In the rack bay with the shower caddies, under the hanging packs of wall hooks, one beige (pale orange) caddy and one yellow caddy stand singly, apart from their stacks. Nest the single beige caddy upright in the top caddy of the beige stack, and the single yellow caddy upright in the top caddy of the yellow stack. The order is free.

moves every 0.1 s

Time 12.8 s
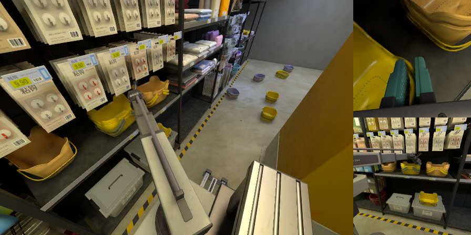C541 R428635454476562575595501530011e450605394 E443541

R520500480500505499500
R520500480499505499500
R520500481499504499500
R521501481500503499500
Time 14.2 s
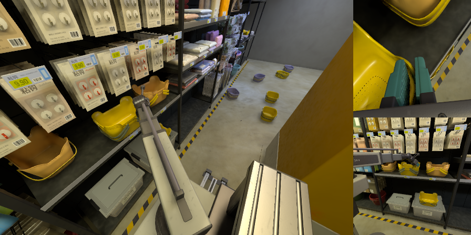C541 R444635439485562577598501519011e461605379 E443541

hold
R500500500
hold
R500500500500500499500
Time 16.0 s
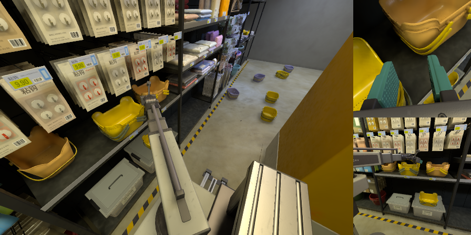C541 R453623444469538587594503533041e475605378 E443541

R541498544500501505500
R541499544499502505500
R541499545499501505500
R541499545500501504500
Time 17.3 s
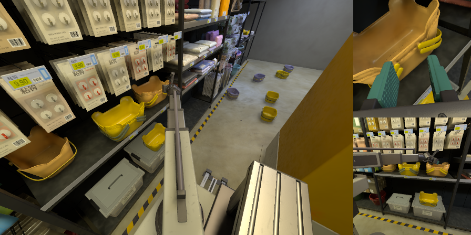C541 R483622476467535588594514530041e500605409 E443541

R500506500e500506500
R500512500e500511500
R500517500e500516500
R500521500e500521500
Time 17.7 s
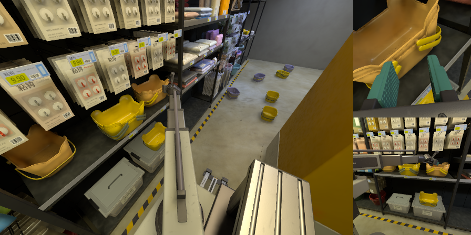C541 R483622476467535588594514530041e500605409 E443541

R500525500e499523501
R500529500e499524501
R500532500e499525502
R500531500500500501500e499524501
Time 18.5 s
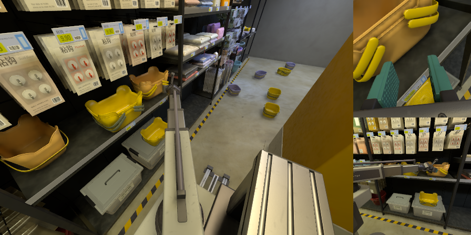C541 R483623476467537587594514530041e500605409 E443541

R500527500e499524500
R500527500e499524500
R500527500e499524500
R500527500e499524500
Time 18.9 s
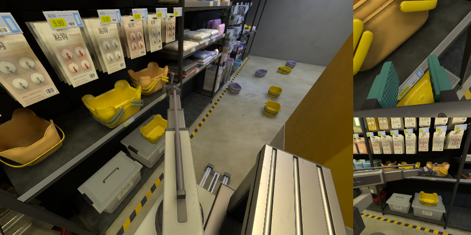C541 R483623476467537587594514530041e500606409 E443541

R500527500e500524500
R500529500e499524500
R500528500e499524500
R500528500e499524500
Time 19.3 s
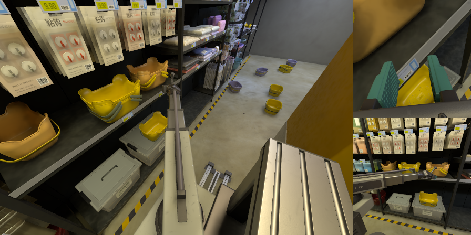C541 R483623476467537587594514530041e500606409 E443541

R500527500e500524500
R500528500e500524500
R500527500e500524500
R500527500e500524500
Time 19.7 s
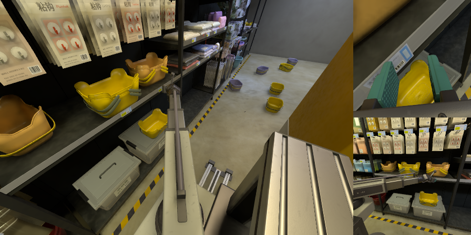C541 R483623476467537587594514530041e500606409 E443541

R500527500e500524500
R500526500e500524500
R500523500e500524499
R500519500e500522499
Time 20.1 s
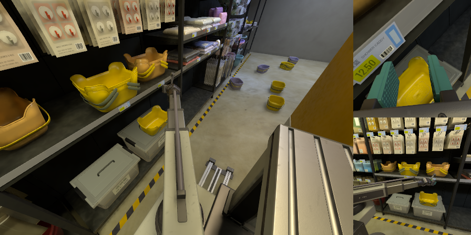C541 R483623476467537587594515530041e500606409 E443541

R500513500e500515499
R500507500e500507500
R500502500
hold
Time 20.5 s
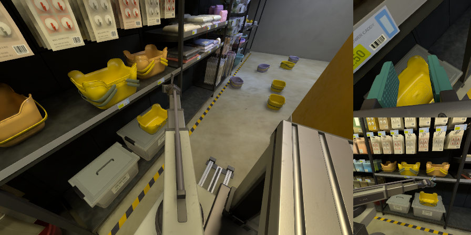C541 R483622476467535587594515530041e500605409 E443541

hold
R500501500
R500504500e500504500
R500508500e500509500
R500513500e500514500
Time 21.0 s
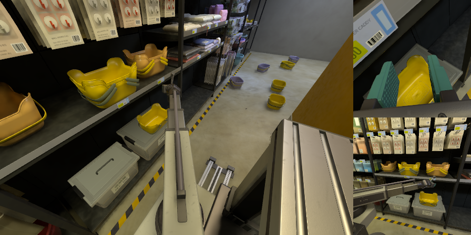C541 R483622476467535587594515530041e500604409 E443541

R500518500e500518500
R500523500e500522500
R500527500e500524500
R500530500e499525501
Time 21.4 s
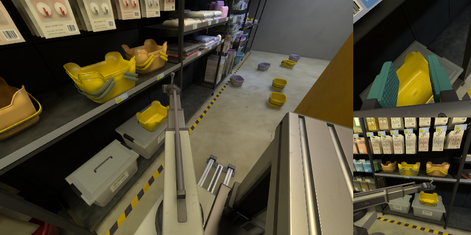C541 R483622476467536587594515530041e500604409 E443541

R500529500e499524501
R500529500e500524501
R500529500e500524500
R500528500e500524500
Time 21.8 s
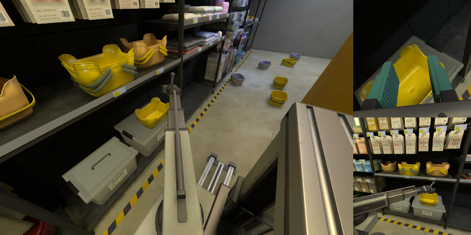C541 R483623476467537587594514530041e500604409 E443541

R500527500e500524500
R500527500e500524500
R500527500e500524500
R500527500e500524500
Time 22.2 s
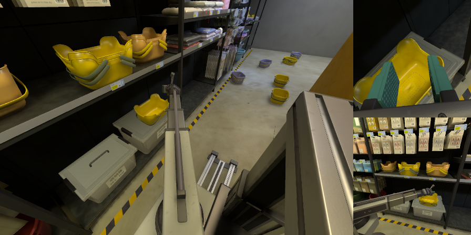C541 R483623476467537587594514530041e500604409 E443541

R500527500e500524500
R500527500e500524500
R500528500e500524500
R500528500e500524500
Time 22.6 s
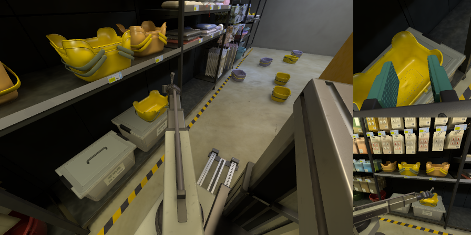C541 R483623476467537587594514530041e500604409 E443541

R500527500e500524500
R500527500e500524500
R500528500e500524500
R500527500e500524500
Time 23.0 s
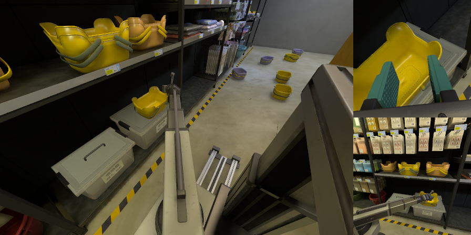C541 R483623476467537587594514530041e500605409 E443541

R500527500e500524500
R500528500e500524500
R500527500e500524500
R500525500e500524499
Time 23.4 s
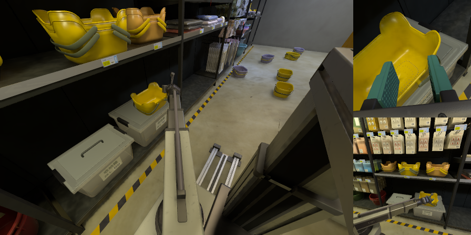C541 R483623476467537587594514530041e500604409 E443541

R500522500e500524499
R500517500e500520499
R500511500e500512499
Re500505500
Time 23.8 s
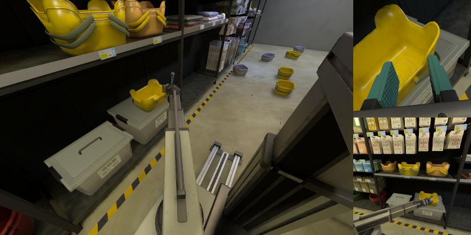C541 R483622476467535587594515530041e500605409 E443541

hold
hold
R503499513501501501504
R506498527501502502508
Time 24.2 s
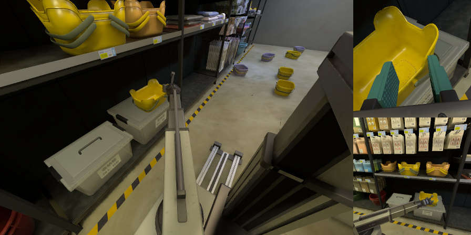C541 R483622478467535588594515530041e500605410 E443541

R507497543501501504500
R507496550501500505500
R505498548499500504500
R503501540498500502500
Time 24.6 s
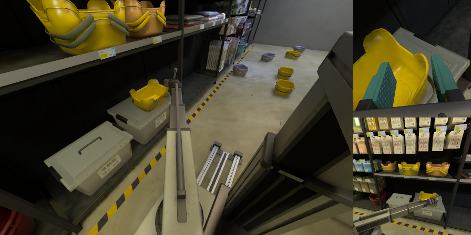C541 R486621498466533588594520529049e503605428 E443541

R501503530497500501500
R500505522497500501500
R500503511
R500501504
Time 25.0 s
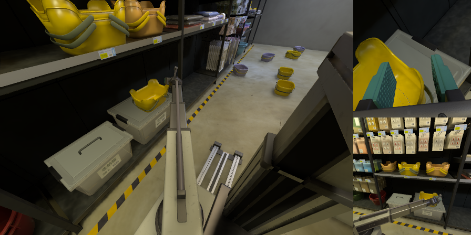C541 R486622505465536587593522528049e503605438 E443541

hold
hold
R500506499497501499500
R500512498493502498500
R499515497491502498500
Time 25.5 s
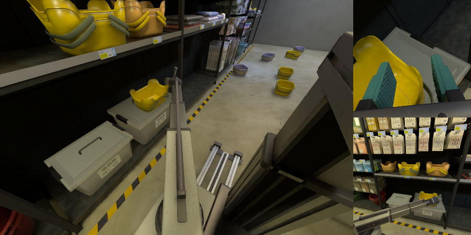C541 R486624505467540586594522526049e503605438 E443541

R499515497491502498500
R499514497491502498500
R500514498491503498500
R499514498491503498500
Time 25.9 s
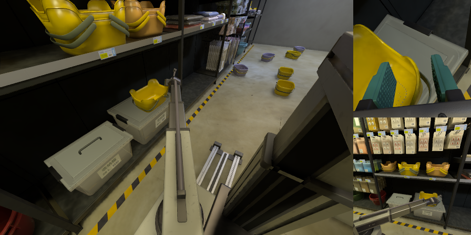C541 R486630504471551581595523520049e501605439 E443541

R499514499491503499500
R500511499492503499500
R500509499493503499500
R499506499495502499500
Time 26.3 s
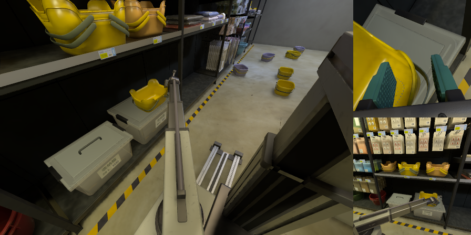C541 R485634503475560576596523514049e499605441 E443541

R499505499497501499500
hold
R500502500499500500500
R500501500
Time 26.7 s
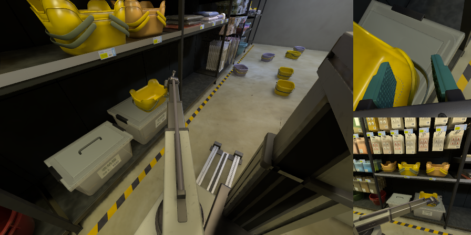C541 R485635503476562575597523512049e498605442 E443541

R500501500500500500460
R500500500500500500460
R500500500500500500460
R500500500500500500460
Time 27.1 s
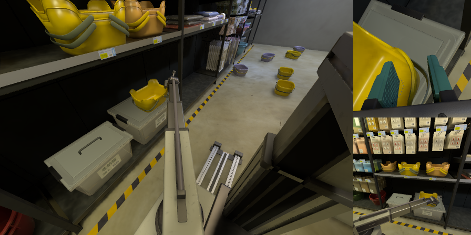C541 R485635503476563574597523512041e498605442 E443541

R500500500500500500464
hold
hold
hold
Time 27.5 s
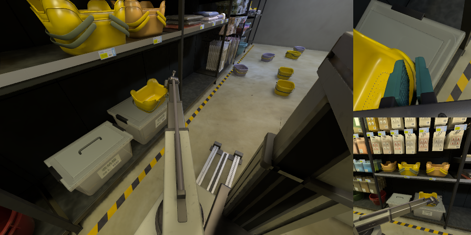C541 R485635503476563574597523512012e498605442 E443541

hold
hold
R502498499502500501500
R503496499503500503500
R506493498504500506500
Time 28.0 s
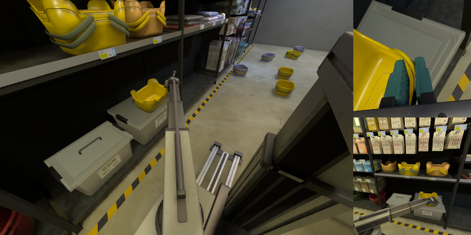C541 R486635503475562575596525512012e499605442 E443541

R509491497504500508500
R513489495505500511500
R516487492505500513500
R519487482504500512500
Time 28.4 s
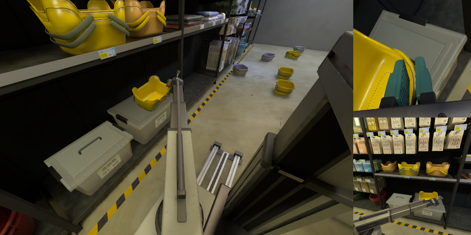C541 R490631501467553578592537514012e506605438 E443541

R521489472503501509500
R520493462502502506500
R518498457501503503500
R516500454500503501500
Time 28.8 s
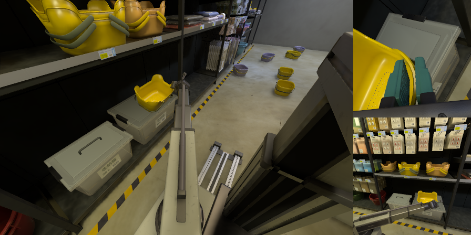C541 R498628488465547581589544513012e514605423 E443541

R516500454500503501500
R516499454499503501500
R516500454499503501500
R516500454
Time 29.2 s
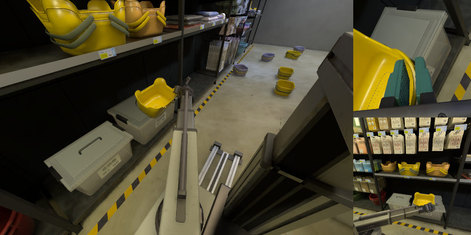C541 R504628469468548582590543510012e518605404 E443541

R516500454500503501500
R516500454500503501500
R516500454500503501500
R516501454500503501500
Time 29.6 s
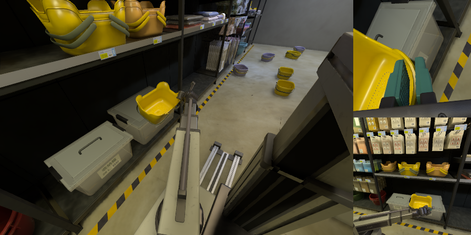C541 R510628453471548583590543507012e522605385 E443541

R515501455500503501500
R516500454500503501500
R516499455499503501500
R514500458499503501500
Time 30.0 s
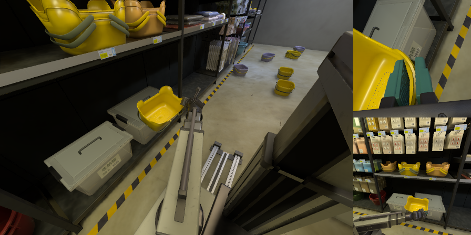C541 R517628432474547584590543503012e525605367 E443541

R512500465
R507500479
R503500492
hold
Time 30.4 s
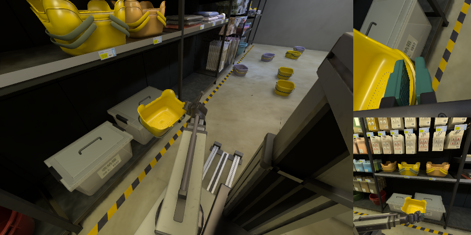C541 R520628423476548584590543502012e526605357 E443541

hold
R500500500500500502500
hold
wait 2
R500497500
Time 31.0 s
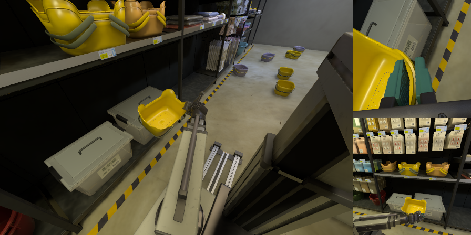C541 R521628423475548584590544501012e527605357 E443541

R500493500e499494500
R500489500e499490500
R499485500e499485500
R499481500e499481500
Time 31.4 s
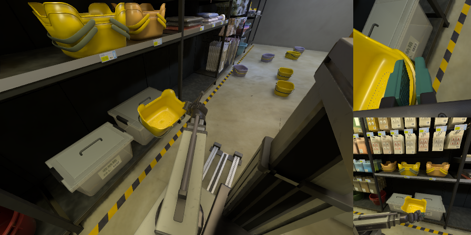C541 R521628423475548584590544502012e526604357 E443541

R500477500e500478500
R500474500e500476499
R500471500e500476498
R500469500e500475498
